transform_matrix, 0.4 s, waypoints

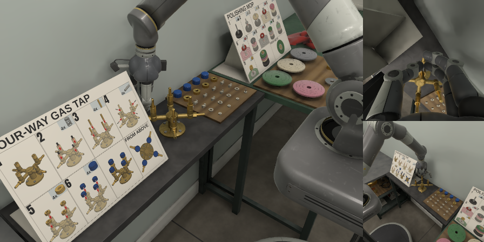R 652 45 120, 6 7 -100, 76 -65 0, 0, tips 0 -11 176, 30 6 176, 0 11 178, -30 94 176. Base. Camera 8 666 727, 49 -62 -61, -79 -62 0
matrix: 0.643 0.764 0.062 0.652 0.760 -0.646 0.073 0.045 0.096 0.000 -0.995 0.120; gripper: 0.000; thumb: 0.000 -0.011 0.176; index: 0.030 0.006 0.176; middle: 0.000 0.011 0.178; ring: -0.030 0.094 0.176
base: 0.000 0.000 0.000

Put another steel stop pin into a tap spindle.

matrix: 0.658 0.752 0.027 0.651 0.752 -0.659 0.026 0.045 0.038 0.003 -0.999 0.110; thumb: 0.000 -0.006 0.173; middle: 0.000 0.001 0.174
